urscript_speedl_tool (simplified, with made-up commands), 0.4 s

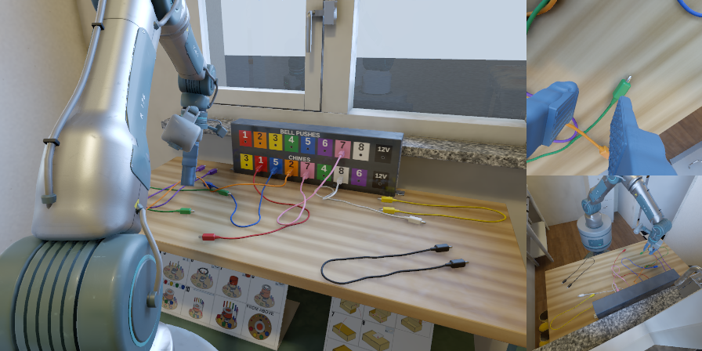R -199 382 847, -16 96 -22, 14 -20 -97, 34. Base. Camera 460, -1 40 91, 100 3 0

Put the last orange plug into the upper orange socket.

speedl(in_tool([-0.151, 0.037, 0.045, -0.22, 0.31, -1.10]), a=5)
rq_move(159)
set_base([0.000, 0.000, 0.000])
